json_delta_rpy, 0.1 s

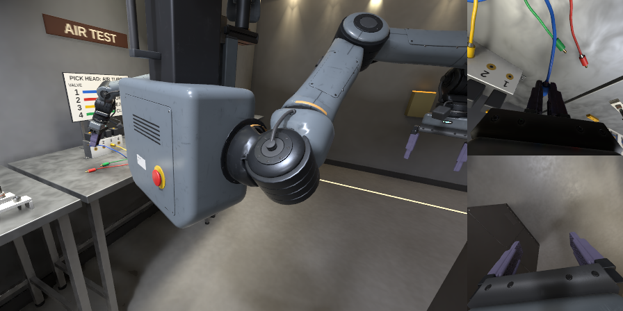R 531 -408 297, 0 0 -100, 0 100 0, 94. L -56 783 114, -29 21 -93, -60 -80 0, 15. Base. Camera -246 -418 470, 66 67 -35, 73 -68 7

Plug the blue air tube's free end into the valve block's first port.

{"left": {"position": {"x": 9.3, "y": 6.4, "z": -7.4}, "rotation": {"roll": 0.4, "pitch": 0.1, "yaw": -3.8}, "grip": 0.00}}
